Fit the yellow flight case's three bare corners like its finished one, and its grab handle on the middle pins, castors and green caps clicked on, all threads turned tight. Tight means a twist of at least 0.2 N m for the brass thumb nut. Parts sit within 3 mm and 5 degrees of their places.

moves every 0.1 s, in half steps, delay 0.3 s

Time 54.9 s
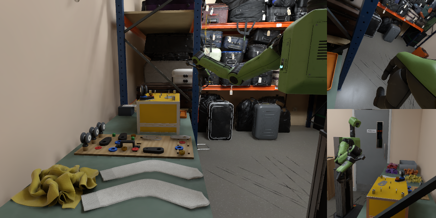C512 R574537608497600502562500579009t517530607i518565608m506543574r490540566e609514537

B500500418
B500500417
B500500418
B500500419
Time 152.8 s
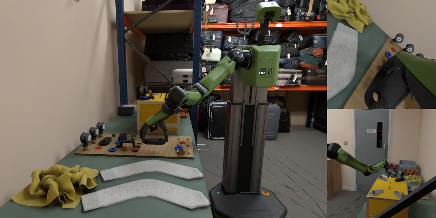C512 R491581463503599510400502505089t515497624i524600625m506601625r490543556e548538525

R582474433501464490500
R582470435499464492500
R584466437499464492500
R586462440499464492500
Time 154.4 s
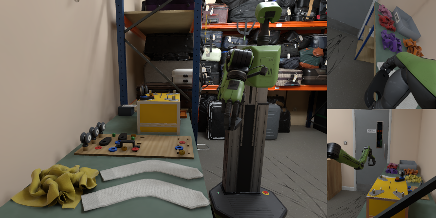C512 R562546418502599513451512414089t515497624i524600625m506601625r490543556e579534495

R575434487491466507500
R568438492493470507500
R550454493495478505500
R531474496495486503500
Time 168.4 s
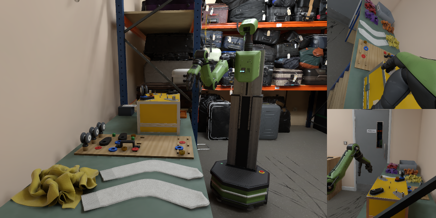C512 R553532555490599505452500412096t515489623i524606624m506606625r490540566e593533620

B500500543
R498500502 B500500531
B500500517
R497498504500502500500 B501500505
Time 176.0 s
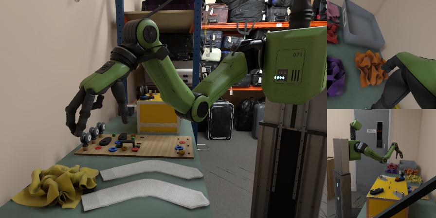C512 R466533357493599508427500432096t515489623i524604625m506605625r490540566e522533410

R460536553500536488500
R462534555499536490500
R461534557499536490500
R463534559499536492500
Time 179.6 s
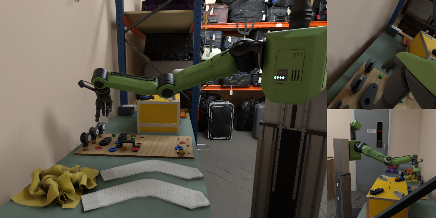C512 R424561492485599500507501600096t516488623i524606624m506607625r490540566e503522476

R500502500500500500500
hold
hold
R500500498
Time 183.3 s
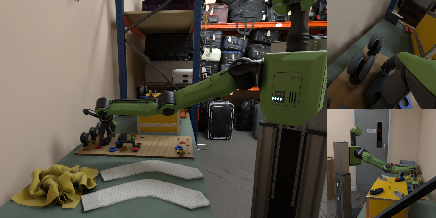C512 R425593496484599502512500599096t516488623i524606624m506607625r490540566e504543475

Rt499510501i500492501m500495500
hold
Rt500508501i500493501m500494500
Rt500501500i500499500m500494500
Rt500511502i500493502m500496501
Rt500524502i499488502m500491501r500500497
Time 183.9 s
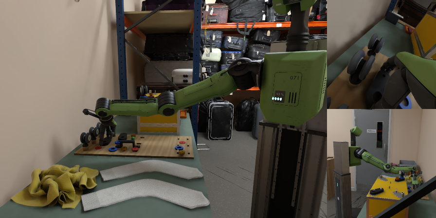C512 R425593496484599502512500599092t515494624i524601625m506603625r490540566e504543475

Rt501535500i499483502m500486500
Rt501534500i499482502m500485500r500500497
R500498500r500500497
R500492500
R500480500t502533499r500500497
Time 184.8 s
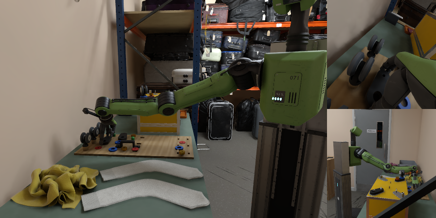C512 R425591496485599502513500599089t514497624i525600625m506601625r490540560e504543475

Rm501485500r500501499
hold
R500500498
Rt503533500r500501499
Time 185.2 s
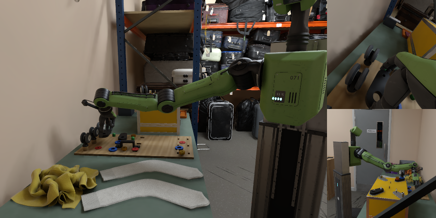C512 R425582496485599502513500599089t514497624i524600625m506601625r490541557e503540477

hold
hold
R500496500
R500486500e500486500
R500468500e500470500
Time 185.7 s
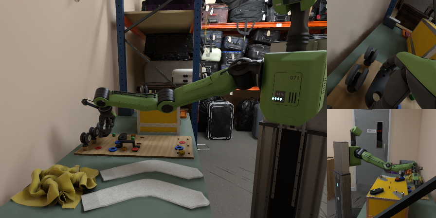C512 R425582496485599502513500599089t515496624i524600625m506601625r490543556e503540477

R502454500e500458502
R502446500e500454502
R500450500e500456502
R500458500e500460500
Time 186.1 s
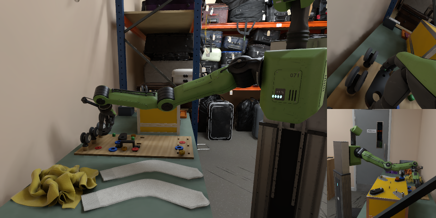C512 R425577496485599502512500599089t515496624i524600625m506601625r490543556e503534477

R500462500e500462500
R500468500e500464498
Re500474498
hold
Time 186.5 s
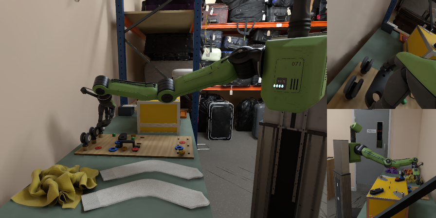C512 R425568496485599502512500599089t515496624i524600625m506601625r490543556e503527477

R500500498
hold
hold
R500498488498496500500
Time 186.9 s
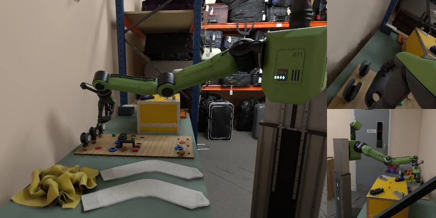C512 R425564496485599502513500599089t515496624i524600625m506601625r490543556e503522477

R496498471496490497500
R492500444495482495500
R491498424493474495500
R491494408491468495500
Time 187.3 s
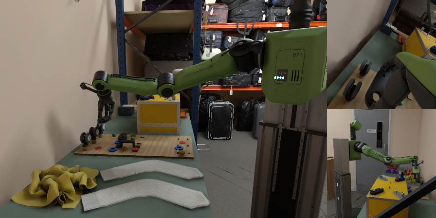C512 R425564495486599501511500599089t515496624i524600625m506601625r490543556e503522476

R492492402491466495500
R494488400491464495500
R498484401491464495500
R500482401491466495500
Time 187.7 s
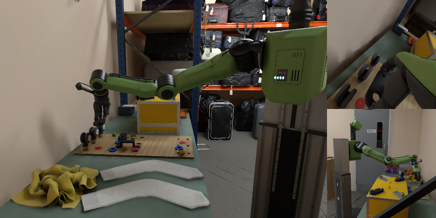C512 R423563480490599494493505600089t515496624i524600625m506601625r490543556e503524471

R502478401492464497500
R504476402492464497500
R506472402492464499500
R510470404494464499500
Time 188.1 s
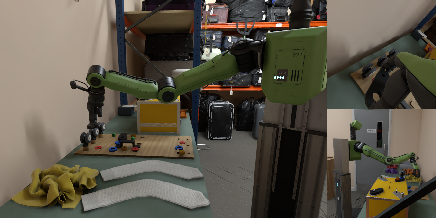C512 R423560455498599485465513593089t515496624i524600625m506601625r490543556e503526460

R513466407494464499500
R515462407494464501500
R517462410495464503500t501533499i497481502m501485500
R519460412495464503500
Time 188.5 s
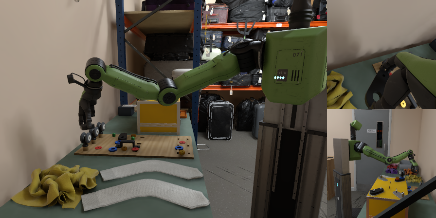C512 R425555437503598481444517581089t515496624i524600625m506601625r490543556e503527453

R523456412495464503500
R524454415495464503500
R528452417497464506500
R530450419497464508500
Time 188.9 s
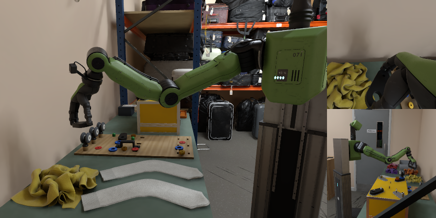C512 R429547417507597479423519562089t515496624i524600625m506601625r490543556e504527444

R533448422497464508500
R535446426499464508500
R537444428499464510500
R538444431499466510500
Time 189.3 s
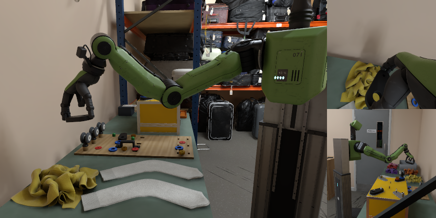C512 R435536399509597479409516538089t515497624i524600625m506601625r490543556e505526435

R542442433498466512500
R541444439498468512500
R540448447498470512500
R530462462499478508500
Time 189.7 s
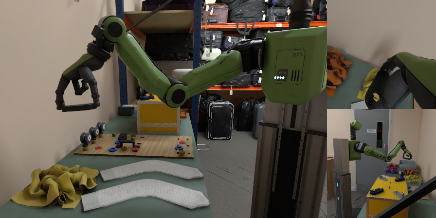C512 R443525384507598480401510512089t515497624i524600625m506601625r490543556e507524426

R518476476499488504500
R508490489500494502500
hold
hold
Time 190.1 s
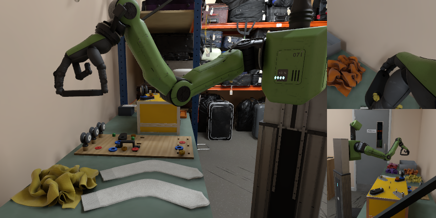C512 R451513372503598481401501489089t515497624i524600625m506601625r490543556e510521418

R502500498 B500500499
B500500494
B500500485
Rt500533499m502485500 B500500474
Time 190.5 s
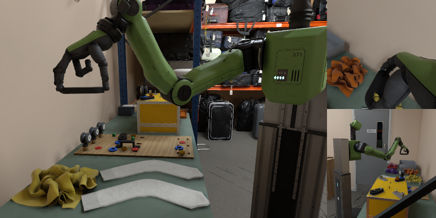C512 R452513372503598480401500487089t515497624i524600625m506601625r490543556e510521418

R497498504 B500500463
B500500453
R499498504 B500500445
B500500437
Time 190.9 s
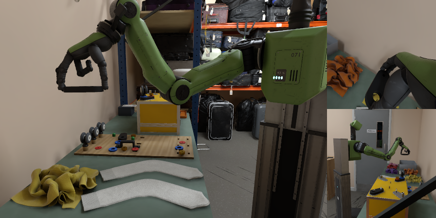C512 R448513381502598480400500493089t515497624i524600625m506601625r490543556e509521422

B500500431
B500500427
B500500424
Rt502532500 B500500421
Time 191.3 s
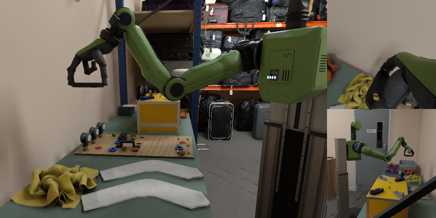C512 R440513413498598481401500511089t514497624i524600625m507601625r490543556e508521441

B500500421
R502500502500502500500 B500500422
B500500425
R502498500500500500500 B500500430
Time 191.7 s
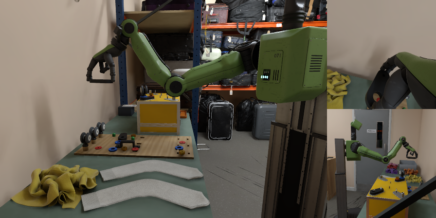C512 R439513456494598481406500533089t514496624i524600625m507601625r490543556e511521468

R500498498 B500500435
Rt503533500 B500500441
R500500498 B500500450
B500500459
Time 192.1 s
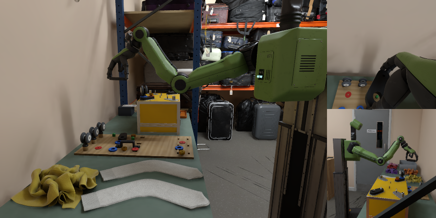C512 R449513501489598483417501556089t514496624i524600625m507601625r490543556e523521497

R500500498 B500500469
B500500479
R498500498 B499500490
R499500496 B494500498
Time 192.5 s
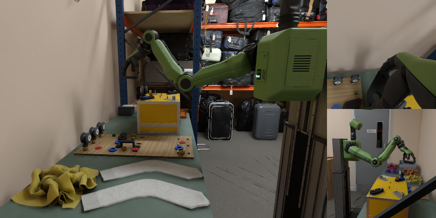C512 R457513522487598485424501566089t515496624i524600625m507601625r490543556e530521508

B482500501
B467500501
B454500500
B446500499
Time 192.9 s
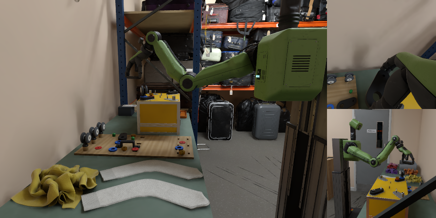C512 R461513526487598485426501567089t515496624i524600625m507601625r490543556e534521511

B444500499
B449500499
B458500500
B472500500
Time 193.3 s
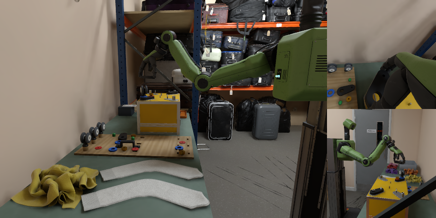C512 R482513525487598485426501567089t515496624i524600625m507601625r490543556e552521510

B487500499
B498500490
B502500474
R497502504 B501500459
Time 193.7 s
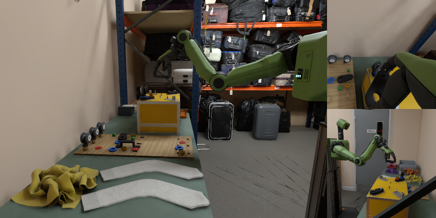C512 R499512524486598485426500568089t515496624i524600625m507601625r490543556e571521510

B500500456
B500500466
B500500484
R493502493
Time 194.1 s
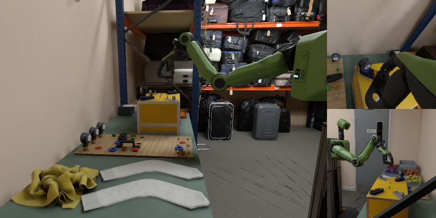C512 R505513538486598486432501574089t515496624i524600625m507601625r490543556e576521516

hold
hold
hold
hold
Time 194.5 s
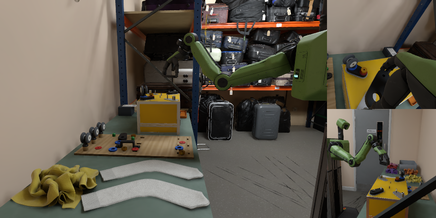C512 R510513545485598487436501577089t515496624i524600625m507601625r490543556e581521521

hold
hold
Rt503533500m500485501
hold
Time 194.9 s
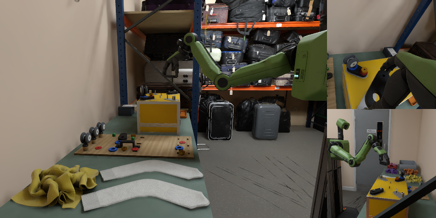C512 R510513545485598487436501577089t515496624i524600625m507601625r490543556e581521521

R500502500
R500514500
R502530500
R504550501502502498500
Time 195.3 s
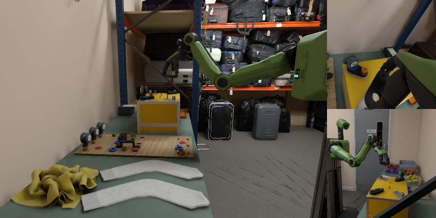C512 R510513545485598487436501577089t516496624i524600625m506600626r490543556e581521521

R504560503
R502548500t500533500
R502526500
R500508498
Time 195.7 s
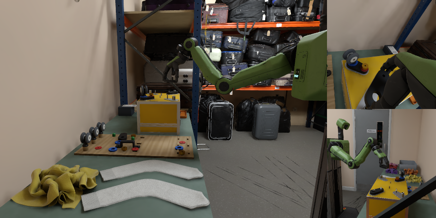C512 R511523545486598488436500577089t516496624i524600625m506600626r490543556e584528521

R500502498500500500500
hold
hold
hold
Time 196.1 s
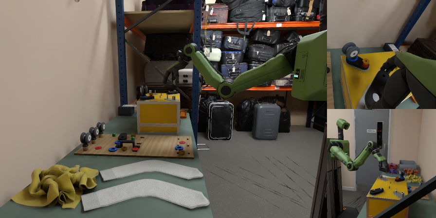C512 R511526545486598488437500577089t515496624i524600625m506600626r490543556e585530520

R500504500
R500510500
R502520500
R502526498502498500500
R500530498
R500532498
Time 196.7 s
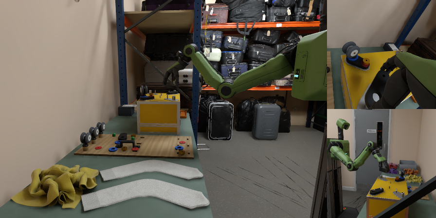C512 R511528545486598488437500577089t515496624i524600625m506600626r490543556e586531520

R500528500502498500500
R500526500
R500520500500500500500
R500516498
